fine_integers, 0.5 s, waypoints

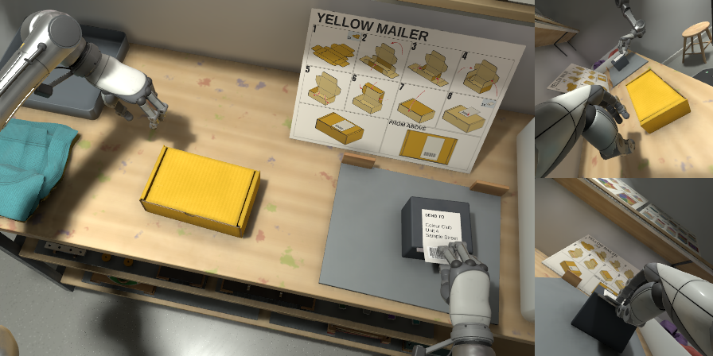R 501 -291 91, 73 9 -67, 67 7 74, 0, tips 18 44 133, 25 60 135, 6 60 135, -11 46 61. L 637 353 143, 0 -9 -100, -1 100 -9, 39, tips 14 -23 134, 25 -78 136, 6 -78 135, -11 -43 71. Base. Camera 166 0 969, 43 8 -90, 22 -98 2
50089,-29148,9140,16441,18432,8193,0,1759,4390,13260,2492,5962,13529,631,6041,13541,-1090,4627,6101,63698,35313,14286,-165,31368,-1387,3907,1406,-2298,13388,2534,-7846,13562,634,-7804,13508,-1086,-4320,7140,0,0,0

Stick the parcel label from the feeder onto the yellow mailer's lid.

49438,-29304,13934,16498,18471,8128,0,1668,5183,12985,2416,5367,13306,611,5319,13283,-1087,4622,6097,63776,35274,14321,-165,31371,-1381,3891,1432,-2370,13408,2548,-7823,13575,637,-7817,13512,-1091,-4321,7112,4,-6,1
